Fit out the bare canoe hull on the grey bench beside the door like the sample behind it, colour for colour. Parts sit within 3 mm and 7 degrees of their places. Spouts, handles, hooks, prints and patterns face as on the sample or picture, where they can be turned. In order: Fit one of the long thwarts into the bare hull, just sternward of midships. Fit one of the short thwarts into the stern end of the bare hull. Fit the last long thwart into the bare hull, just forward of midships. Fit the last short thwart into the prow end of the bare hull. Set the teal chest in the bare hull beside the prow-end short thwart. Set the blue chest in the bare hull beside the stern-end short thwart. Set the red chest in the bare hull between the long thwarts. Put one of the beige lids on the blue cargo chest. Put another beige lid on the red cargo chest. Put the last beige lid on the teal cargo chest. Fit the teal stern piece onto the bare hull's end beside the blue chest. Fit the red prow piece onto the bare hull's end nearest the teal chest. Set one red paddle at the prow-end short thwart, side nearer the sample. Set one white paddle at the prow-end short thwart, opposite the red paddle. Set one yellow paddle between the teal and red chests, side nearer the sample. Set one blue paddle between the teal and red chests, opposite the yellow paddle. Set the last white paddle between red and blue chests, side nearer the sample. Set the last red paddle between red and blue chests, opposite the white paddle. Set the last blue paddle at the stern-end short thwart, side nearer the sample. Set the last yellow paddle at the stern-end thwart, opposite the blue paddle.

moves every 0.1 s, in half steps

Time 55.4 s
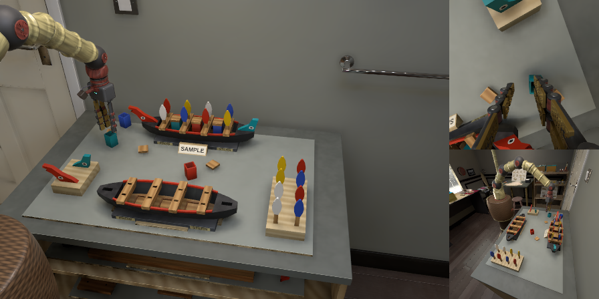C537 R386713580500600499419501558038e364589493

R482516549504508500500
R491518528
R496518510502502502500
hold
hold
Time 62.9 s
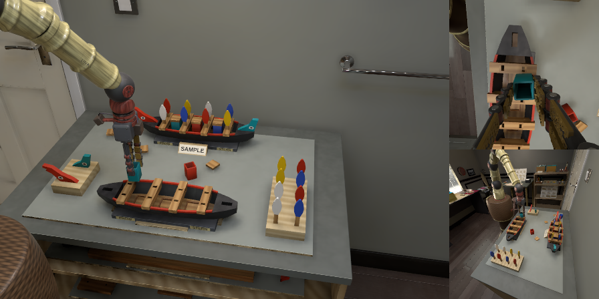C537 R428702498499600501512499599036e380557445

R517542455498516498500
R503552484
R498546500
R496530502500500500500
R498512498
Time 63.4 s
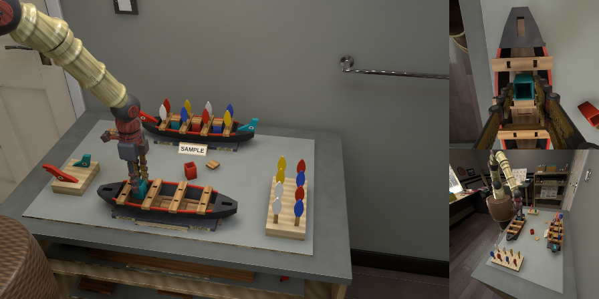C537 R430713493500600499519501598036e385562447

hold
hold
hold
hold
hold
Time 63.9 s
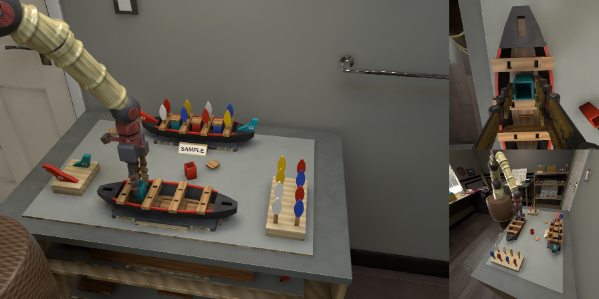C537 R430715493500600500519500598036e386562447

hold
R496496500
R494494500
hold
hold
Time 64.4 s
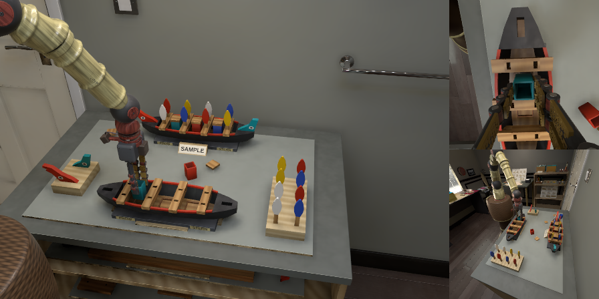C537 R430714493500600500519500598036e385562447

hold
R500500498
R502502496
R502504496
R500506496
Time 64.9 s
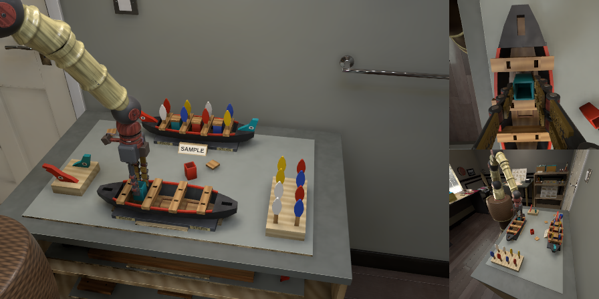C537 R430716493499600500519500598036e386563448

R498506498
R498506498
R498506498
R496508498
R496506498
